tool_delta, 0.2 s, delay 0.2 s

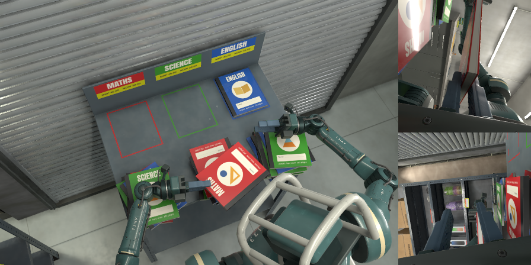R 238 1243 643, -98 -13 -12, -14 99 8, 36. L 50 1255 431, 99 1 13, 1 -100 1, 12. Base. Camera 2302, 2 90 45, 100 -2 0

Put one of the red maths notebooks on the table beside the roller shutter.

R434508517489441514500 L498501500498496502488
